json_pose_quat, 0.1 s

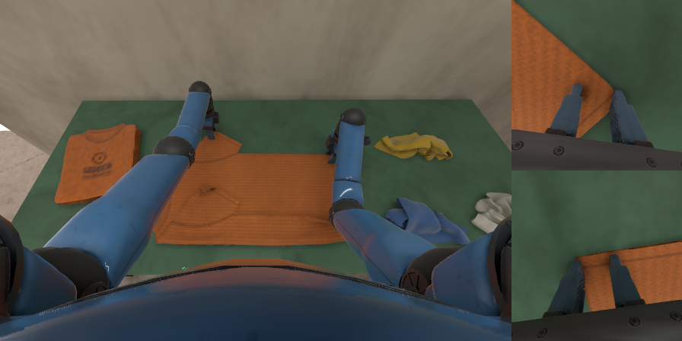R 576 -316 835, 0 0 -100, -100 0 0, 33. L 704 197 837, 0 0 -100, 100 0 0, 36. Base. Head 0 60. Camera 96 0 1560, 50 0 -87, 0 -100 0
{"right": {"position": [0.576, -0.316, 0.835], "rotation": [0.002, -0.706, 0.708, -0.001], "gripper": 0.033}, "left": {"position": [0.704, 0.197, 0.837], "rotation": [0.001, 0.709, 0.706, 0.001], "gripper": 0.036}, "base": [0.000, 0.000, 0.000], "head": [-0.001, 1.051]}

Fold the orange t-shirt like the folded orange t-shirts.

{"right": {"position": [0.576, -0.317, 0.830], "rotation": [-0.002, -0.706, 0.708, 0.003]}, "left": {"position": [0.705, 0.196, 0.834]}}
